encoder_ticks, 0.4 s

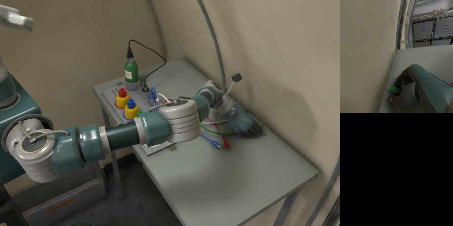R joints 96 27 -123 63 -127 79 -7, 750 -325 14, 69 -22 -69, -31 -95 -1, 14, tips 15 26 124, 15 67 125, 6 44 74, -10 41 66, -22 40 59. Torso joints 629. Base. Camera -13 -707 794, 49 56 -67, 75 -66 0
3140,2358,643,2761,599,2952,1971,14,15,26,124,15,67,125,6,44,74,-10,41,66,-22,40,59,629,0,0,2048

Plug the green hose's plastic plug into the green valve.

3132,2354,640,2752,596,2945,1968,7,15,31,124,15,62,125,6,44,74,-10,41,66,-22,40,59,629,0,0,2048
